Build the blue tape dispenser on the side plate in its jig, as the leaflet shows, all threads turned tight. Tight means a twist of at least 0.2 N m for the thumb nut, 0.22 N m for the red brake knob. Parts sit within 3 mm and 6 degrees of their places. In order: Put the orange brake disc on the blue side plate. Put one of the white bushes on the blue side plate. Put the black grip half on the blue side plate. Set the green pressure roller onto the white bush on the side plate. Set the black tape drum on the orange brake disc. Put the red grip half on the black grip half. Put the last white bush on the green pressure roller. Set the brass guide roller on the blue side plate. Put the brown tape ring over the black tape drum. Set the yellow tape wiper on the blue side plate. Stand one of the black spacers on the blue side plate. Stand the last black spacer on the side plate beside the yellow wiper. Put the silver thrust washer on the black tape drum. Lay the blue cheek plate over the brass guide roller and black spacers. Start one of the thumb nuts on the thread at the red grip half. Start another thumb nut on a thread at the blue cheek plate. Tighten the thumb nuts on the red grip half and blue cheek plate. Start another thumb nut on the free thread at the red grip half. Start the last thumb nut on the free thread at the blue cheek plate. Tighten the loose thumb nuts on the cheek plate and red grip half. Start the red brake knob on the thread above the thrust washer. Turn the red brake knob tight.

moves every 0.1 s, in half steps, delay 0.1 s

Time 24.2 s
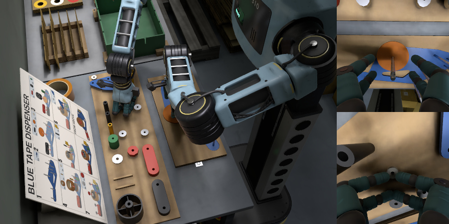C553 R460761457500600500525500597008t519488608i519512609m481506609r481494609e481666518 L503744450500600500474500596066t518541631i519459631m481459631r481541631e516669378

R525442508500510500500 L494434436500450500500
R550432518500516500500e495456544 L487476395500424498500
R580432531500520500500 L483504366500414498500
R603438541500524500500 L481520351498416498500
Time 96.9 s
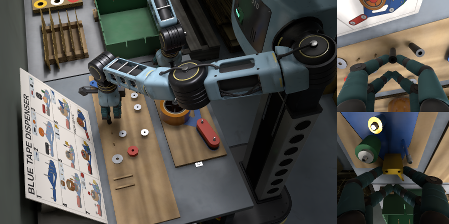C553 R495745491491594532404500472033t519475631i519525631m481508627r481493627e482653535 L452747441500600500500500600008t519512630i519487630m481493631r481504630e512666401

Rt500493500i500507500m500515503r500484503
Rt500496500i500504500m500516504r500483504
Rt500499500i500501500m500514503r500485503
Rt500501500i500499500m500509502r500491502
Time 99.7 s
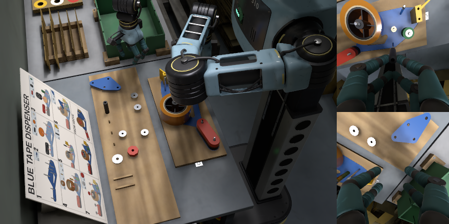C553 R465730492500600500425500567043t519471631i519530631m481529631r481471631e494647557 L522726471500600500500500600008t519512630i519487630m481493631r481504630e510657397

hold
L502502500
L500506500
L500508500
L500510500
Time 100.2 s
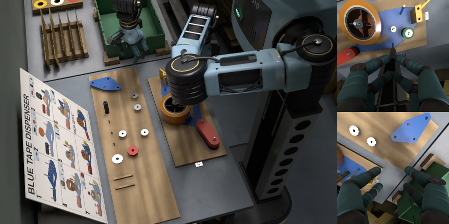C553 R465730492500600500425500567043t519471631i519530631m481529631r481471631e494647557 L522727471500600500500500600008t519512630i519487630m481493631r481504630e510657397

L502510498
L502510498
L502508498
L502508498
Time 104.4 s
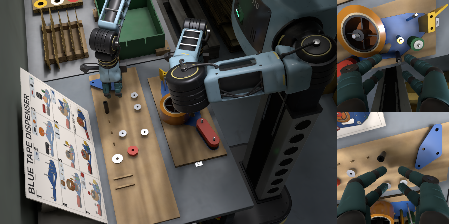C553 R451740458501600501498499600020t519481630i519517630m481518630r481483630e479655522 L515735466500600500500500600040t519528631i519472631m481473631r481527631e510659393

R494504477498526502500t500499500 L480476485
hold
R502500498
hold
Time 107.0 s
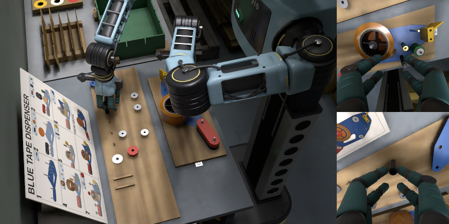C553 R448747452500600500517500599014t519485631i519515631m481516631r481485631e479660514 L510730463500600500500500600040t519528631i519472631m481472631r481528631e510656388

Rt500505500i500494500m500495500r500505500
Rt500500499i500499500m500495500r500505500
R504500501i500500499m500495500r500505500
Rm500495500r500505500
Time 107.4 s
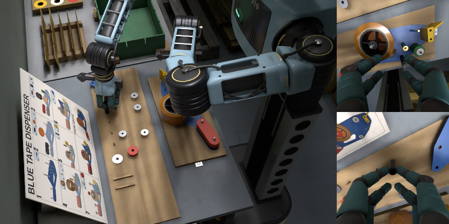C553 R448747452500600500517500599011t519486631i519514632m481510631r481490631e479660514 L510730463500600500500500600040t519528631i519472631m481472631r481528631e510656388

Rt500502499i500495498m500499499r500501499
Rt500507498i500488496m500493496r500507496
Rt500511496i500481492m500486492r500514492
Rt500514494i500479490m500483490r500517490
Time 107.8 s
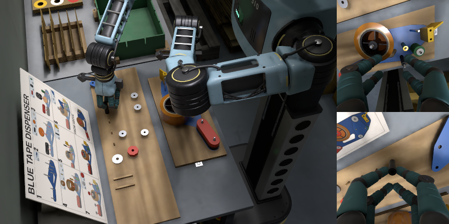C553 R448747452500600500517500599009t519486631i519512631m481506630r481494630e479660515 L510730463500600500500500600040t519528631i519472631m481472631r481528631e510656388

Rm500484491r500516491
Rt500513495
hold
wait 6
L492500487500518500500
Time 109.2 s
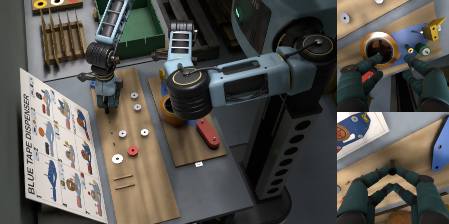C553 R448747452500600500517500599008t519487631i519512631m481505629r481495629e479660515 L505731457500600500522500598040t519528631i519472631m481472631r481528631e511655385

R502496498 L419516402500572500500
R502490498 L412520395500574500500
R502480500 L410522392500574502500
R502460500e495474505 L408526390500574502500
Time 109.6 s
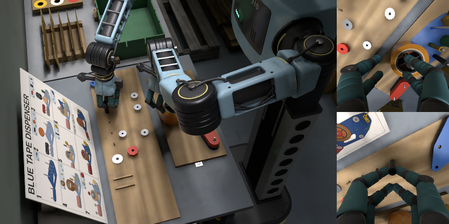C553 R448746452500600500517500599008t519487631i519512631m481505629r481495629e479660515 L491734440501600500561499579040t519528631i519472631m481472631r481528631e514653374

R508442503500506500500 L410528390500574502500
R532434513500532500500 L410530392500576502500
R565434527500560500500 L412532393500576502500
R595440542502580500500 L413538397500576502500
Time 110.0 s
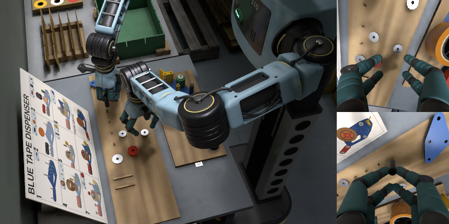C553 R451737453500600499527501596008t519487631i519512631m481505629r481495629e478654518 L474739421501600500589499545040t519528631i519472631m481472631r481528631e517653366

R613444551502588498500 L419542402500574502500
R625450556500588498500 L430546418500568502500
R627454555500588498500 L444546434500562502500
R627460555500588498500 L464544458500548502500
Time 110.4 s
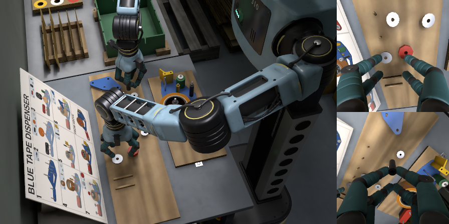C553 R470727461499600499571501571008t519487631i519512631m481505629r481495629e480648532 L460747405501600501600499504040t519528631i519472631m481472631r481528631e518658366

R623468552501588496500 L479536476500536502500
R608482546501584496500e519500544 L493522491500520502500
R587496536501578496500e514500529 L500510498500510502500
R553514523502554498500e506510513
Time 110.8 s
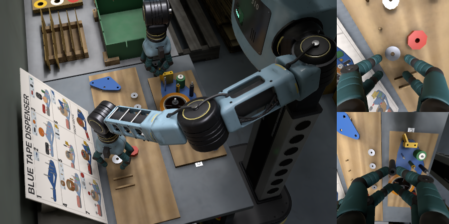C553 R490722470499600499596501527008t519487631i519512631m481505629r481495629e485647543 L456753401501600501599499484040t519528631i519472631m481472631r481528631e517663370

R527526510e500512500
R510524504e499514496
hold
R502504500500500498500
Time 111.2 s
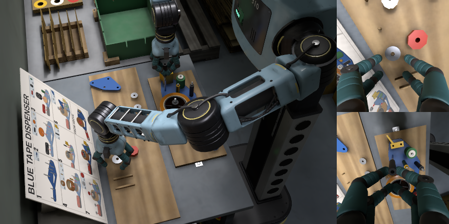C553 R494726472500600500600500509008t519487631i519512631m481505629r481495629e485648544 L456753401500600501599500483040t519528631i519472631m481472631r481528631e517663370

hold
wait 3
L502498500
hold
hold
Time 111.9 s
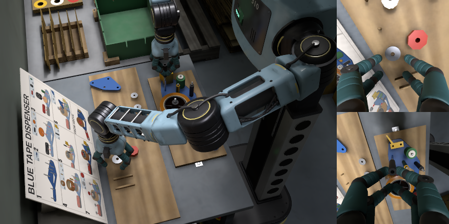C553 R494726472500600500600499509008t519487631i519512631m481505629r481495629e485649544 L456753401500600501599500483040t519528631i519472631m481472631r481528631e517663370

R504502499 L502504500
R504504499 L502510500
R502508498 L502516500
R502510500 L502516500
R502510500 L502514500
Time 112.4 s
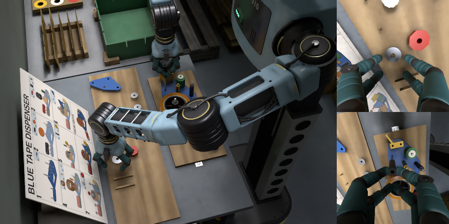C553 R495727471501600500600499509008t519487631i519512631m481505629r481495629e485649544 L456755401501600501599500483040t519528631i519472631m481472631r481528631e517664371

R502508500 L502508500
R502508500
R502508500 L502502500
hold
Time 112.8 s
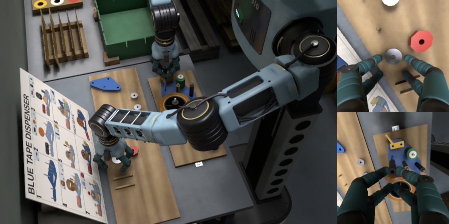C553 R494729472501600500600499509008t519487631i519512631m481505629r481495629e485650544 L456757401501600501599500483040t519528631i519472631m481472631r481528631e517665372

hold
hold
R502504498i500481491m500485492r500515492 Lt500494500i500505500m500505500r500495500
R502508498
R502512500t500512495i500482492m500486493r500514493 Lt500494500m500505500r500495500
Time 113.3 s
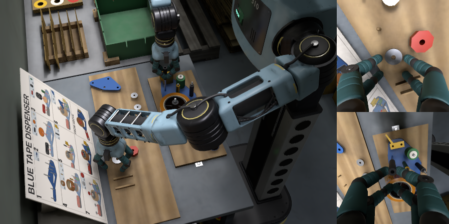C553 R494730472500600500600500509008t519487631i519512631m481505629r481495629e485650543 L456757401501600501599500483035t519525631i519474631m481474631r481526631e517666372

R502512500t500511495 Lt500494500i500504500m500505500r500495500
R502512500m500487493r500513493 Lt500494500i500504500m500505500r500495500
R502512498 Lt500494499i500504500m500505500r500495500
Rm500487494r500513494 L504498501t500499499i500499500m500505500r500495500
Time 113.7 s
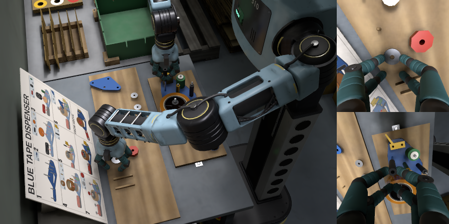C553 R494732472500600500600500509008t519488630i519512631m481506629r481495629e485652543 L456757401501600501599500483024t519519632i519479631m481480631r481520631e517666372

Li500499500m500505500r500495500
R502506500 L502498500t500501500m500505500r500495500
Lm500505500r500495500
R502506502 L500496500m500505500r500495500
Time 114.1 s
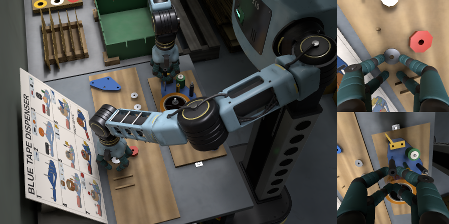C553 R495732471500600501600500509008t519488630i519512631m481506630r481494630e485652542 L456757401500600501599500483024t519518631i519478631m481486631r481514631e517666372

L502496500m500505500r500495500
Lm500505500r500495500
Lm500505500r500495500
Lm500505500r500495500
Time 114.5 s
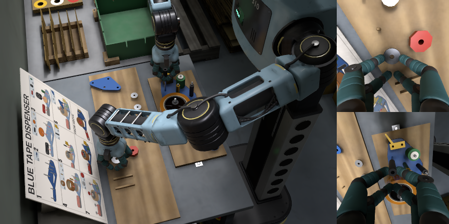C553 R495732471500600501600500509008t519488630i519512631m481506630r481494630e485652543 L456756401500600501599500483024t519518631i519478631m481491631r481509631e517665372

Lt500497499i500504499m500503498r500497498
Lt500493498i500511497m500509495r500491495
Lt500496500i500504500m500503500r500497500
Lt500497501i500503501
Ri500481491m500486492r500514492 Lt500501500i500499500m500502499r500498499
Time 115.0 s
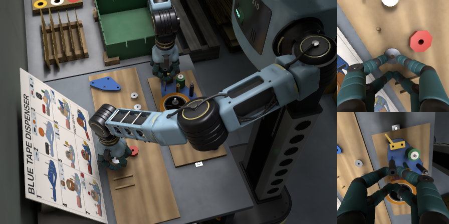C553 R494732471500600501600500509008t519488630i519512631m481506630r481494630e485652543 L456756401500600501599500483014t519514630i519484630m481494631r481506631e517665372

R502500502t500512496i500480491m500485492r500515492 Lt500495498i500508498m500510495r500490495
R501494504m500484492 Lt500494498i500511497m500512494r500487494
Rr500516492 Lt500493498i500512496m500513494r500487494
R500498500 Lt500492497i500513495m500514493r500486493
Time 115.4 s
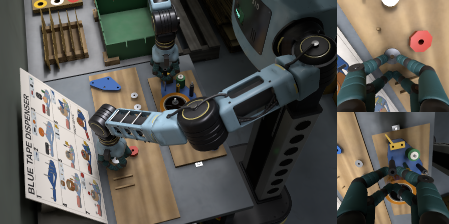C553 R494732472500600501600500509008t519487630i519512631m481505630r481495630e485652543 L456756401500600501599500483014t519514630i519484631m481494631r481506631e517665372

R501500496 Lt500491497i500514495m500515493r500485493
R501500494 Lt500490496i500515494m500516492r500484492
Li500516494m500517492r500483492
R505500497
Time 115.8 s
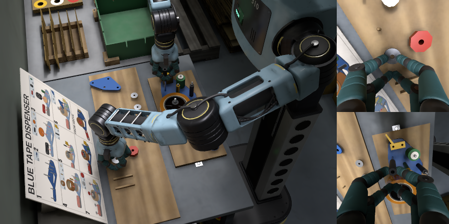C553 R494732472501600500600499509008t519488630i519512632m481505630r481495630e485652543 L456756401500600501599500483013t519514631i519484631m481494631r481505631e517665372

R506500499
R506500501
R506500503
hold
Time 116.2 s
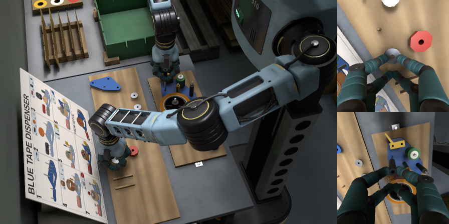C553 R495732471500600500600500509008t519488630i519512632m481505630r481495630e485652543 L456756401500600501599500483013t519514631i519484631m481494631r481505631e517665372

R502500502
R500500502
hold
R500500500
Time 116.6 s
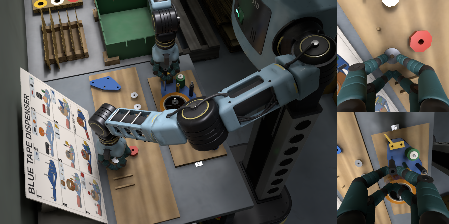C553 R495732472500600500600500509008t519488630i519512632m481505630r481495630e485652543 L456756401500600501599500483013t519514631i519484631m481494631r481505631e517665372

R500502498
R502506498
R502506498
hold
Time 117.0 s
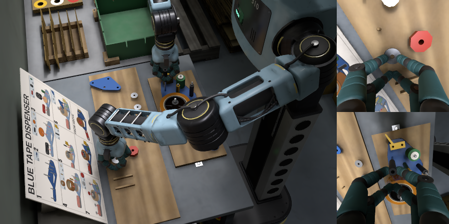C553 R494733472501600500600499509008t519488630i519512632m481505630r481495630e485652543 L456756401500600501599500483013t519514631i519484631m481494631r481505631e517665372

hold
hold
R504510501
R504522501
R502540500
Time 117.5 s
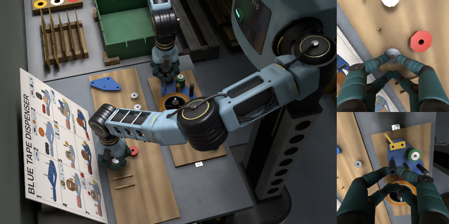C553 R495734472500600500600500509008t519488630i519512632m481505630r481495630e485653543 L456756401500600501599500483013t519514631i519484631m481494631r481505631e517665372

R502550500e496518485
R502550500
R502542498
R502532498
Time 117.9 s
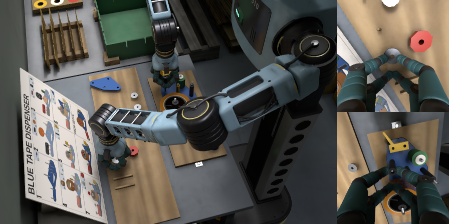C553 R494742472501600500600499509008t519488631i519512632m481505630r481495630e485656541 L456756401500600501599500483013t519514631i519484631m481494631r481505631e517665372

R504522499
hold
hold
hold
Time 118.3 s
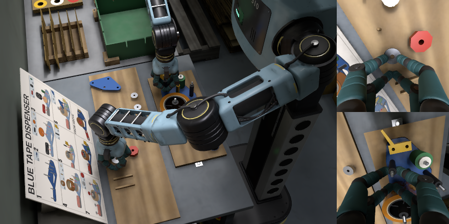C553 R494746472500600500600500509008t519487631i519512632m481505630r481495630e485658540 L456756401500600501599500483013t519514631i519484631m481494631r481505631e517665372

hold
Rt500507498i500489496m500492496r500508496
Rt500501500i500501500m500501500r500501500
Rt500498500i500502500m500502500r500498500
Rt500496500i500504500m500504500r500496500
R502500500t500494499i500507499m500509500r500490500
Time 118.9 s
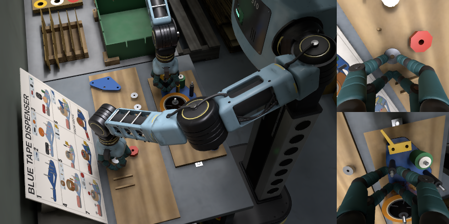C553 R494746472500600500600500509012t519486631i519513632m481508630r481494630e485658540 L456756401500600501599500483013t519514631i519484631m481494631r481505631e517665372

Rt500494499i500506499m500509500r500490500
Rt500499500i500503500m500508501r500492501
Ri500501500
hold
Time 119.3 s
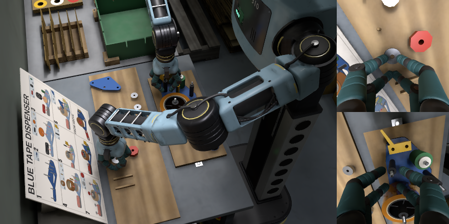C553 R495746472500600500600499509023t519480631i519519631m481516631r481484631e485658540 L456756401500600501599500483013t519514631i519484631m481494631r481505631e517665372

Rr500498500
R502496498r500499500
R502488498
R502476498
R502466500
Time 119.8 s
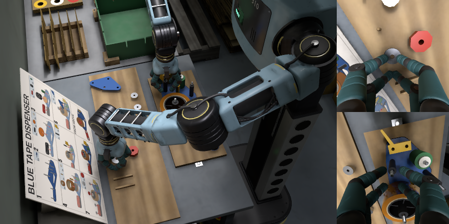C553 R495745471500600500600500509021t519481631i519519631m481518631r481482631e485658540 L456756401500600501599500483013t519514631i519484631m481494631r481505631e517665372

R502466500
R502478500
hold
hold
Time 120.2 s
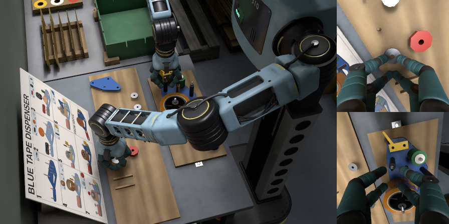C553 R495740472500600500600500509021t519481631i519519631m481518631r481482631e485656541 L456756401500600501599500483013t519514631i519484631m481494631r481505631e517665372

hold
R502488500t500488500i500511500m500512500r500488500 L502488498
R498476502500496502500t500477500i500522500m500523500r500477500 L506474503
R477470504500476502500t500480500 L521458518
R450472510500454500500 L543450537
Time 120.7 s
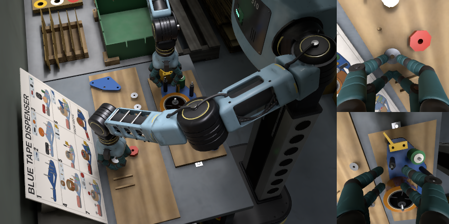C553 R494738472500600500600500510041t519471631i519528632m481527632r481472631e485655542 L456755401500600501599500483013t519514631i519484631m481494631r481505631e517664371

R418480517500438500500 L567442561
R397488522500430500500e504474513 L586440583
R380498525500428500500e501480506 L598438595
R374506526500428500500e497486495 L605440600e494458497
